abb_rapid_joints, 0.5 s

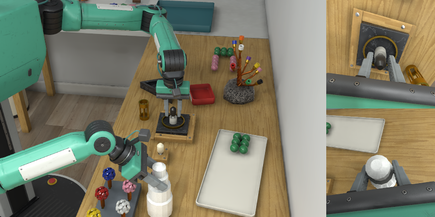R joints 69 24 -66 84 -124 59 18, 778 -30 136, 56 43 -71, 61 -79 0, 48. L joints 73 53 -75 102 -100 93 -13, 588 306 74, 0 0 -100, -86 -51 0, 31. Torso joints 628. Camera 1240 -658 924, -48 66 -58, 82 58 -1
T_ROB_R: MoveAbsJ [69.5,24.4,-65.9,83.6,-124.0,58.7,17.9], vmax, fine, tool0;
T_ROB_R: g_MoveTo 47.6;
T_ROB_L: MoveAbsJ [73.0,53.4,-75.1,101.7,-99.8,93.2,-12.8], vmax, fine, tool0;
T_ROB_L: g_MoveTo 31.5;
Set_torso [628.0];

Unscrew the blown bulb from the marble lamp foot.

T_ROB_R: MoveAbsJ [69.5,24.5,-65.9,83.9,-124.0,58.8,18.0], vmax, fine, tool0;
T_ROB_R: g_MoveTo 37.2;
T_ROB_L: MoveAbsJ [75.1,53.8,-77.9,101.9,-98.7,91.9,-76.0], vmax, fine, tool0;
